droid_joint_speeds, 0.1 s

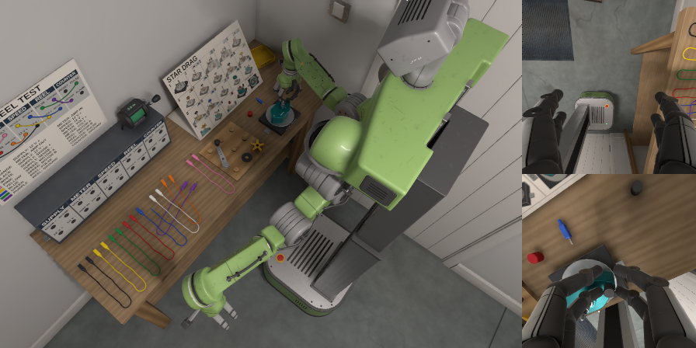R joints 10 -11 49 67 131 133 -122, 480 -267 83, 0 0 -100, -45 -89 0, 15, tips 18 -16 146, 18 14 146, -18 17 146, -18 -17 146. L joints 80 -25 79 62 114 156 -146, 151 567 190, 1 -1 -100, 100 0 1, 126, tips 18 74 147, 18 -74 147, -18 -74 147, -18 74 147. Torso joints 798. Base. Camera -26 639 1309, 26 -39 -88, -79 -62 4

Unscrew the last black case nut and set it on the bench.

[0.07, 0.05, -0.25, 0.29, -0.11, 0.15, 1.83, 0.83, 0.000, 0.000, 0.000, 0.000, 0.000, 0.000, 0.000, 0.000, 0.000, 0.000, 0.000, 0.000, 0.00, 0.00, 0.00, 0.00, 0.00, 0.00, 0.00, 0.00, 0.000, 0.000, 0.000, 0.000, 0.000, 0.000, 0.000, 0.000, 0.000, 0.000, 0.000, 0.000, 0.000, 0.000, 0.000, 0.00]
